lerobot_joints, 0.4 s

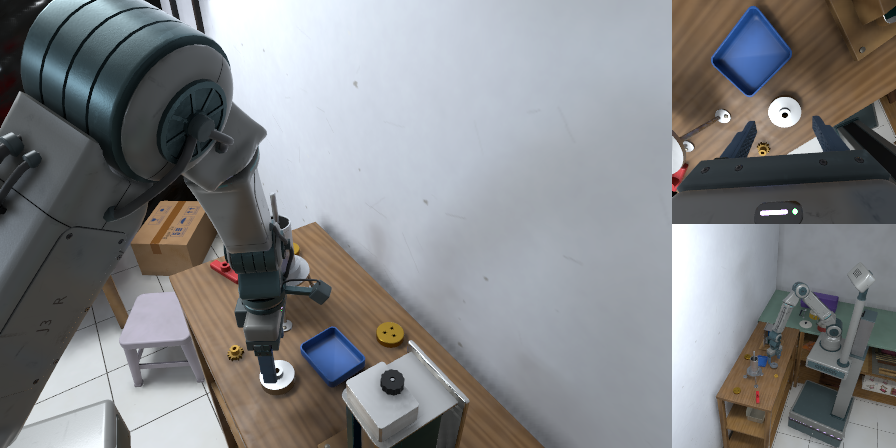R joints -14 40 30 120 -39 30 -84, 395 269 71, -1 0 -100, -38 -92 1, 80. Torso joints 544. Camera 335 -227 676, 28 76 -58, 93 -36 -4
{"j1.pos": -14.2, "j2.pos": 40.1, "j3.pos": 29.8, "j4.pos": 120.1, "j5.pos": -39.2, "j6.pos": 30.2, "j7.pos": -84.2, "grip.pos": 73, "t1.pos": 543.8}

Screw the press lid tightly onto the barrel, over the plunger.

{"j1.pos": -15.6, "j2.pos": 41.7, "j3.pos": 27.7, "j4.pos": 120.7, "j5.pos": -42.3, "j6.pos": 27.6, "j7.pos": -84.0, "grip.pos": 73, "t1.pos": 543.8}
